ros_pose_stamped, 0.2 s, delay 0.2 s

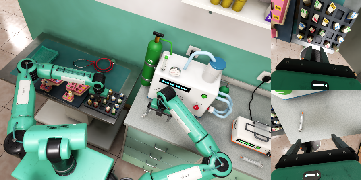R 512 -264 257, 0 0 -100, 0 -100 0, 110. L 542 120 117, -1 1 -100, 14 -99 -1, 27. Camera -79 -243 1248, 57 13 -81, 36 -93 11
right_pose: {position: {x: 0.5123, y: -0.2645, z: 0.2566}, orientation: {x: 1.000, y: 0.000, z: -0.001, w: 0.000}}
right_gripper: {position: 0.1100}
left_pose: {position: {x: 0.5416, y: 0.1199, z: 0.1168}, orientation: {x: -0.998, y: -0.070, z: 0.005, w: 0.006}}
left_gripper: {position: 0.0269}

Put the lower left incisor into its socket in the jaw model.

right_pose: {position: {x: 0.5123, y: -0.2651, z: 0.2564}, orientation: {x: 1.000, y: 0.000, z: -0.001, w: 0.000}}
left_pose: {position: {x: 0.5455, y: 0.0282, z: 0.1056}, orientation: {x: -0.998, y: -0.069, z: 0.004, w: 0.003}}
